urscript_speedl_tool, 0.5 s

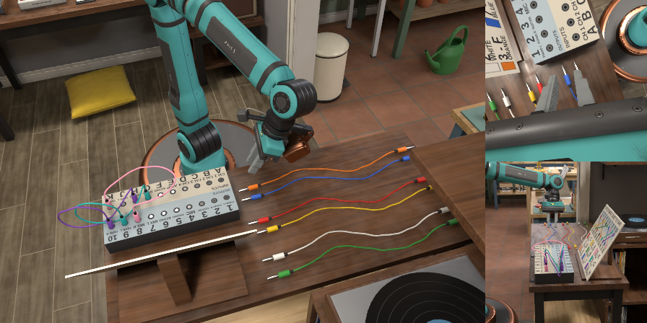R -18 791 704, -44 89 -5, -12 0 99, 26. Camera 1726, -4 74 67, 100 6 0

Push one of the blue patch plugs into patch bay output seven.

speedl(in_tool([-0.083, -0.011, 0.043, 0.13, 0.24, -0.20]), a=5)
rq_move(195)
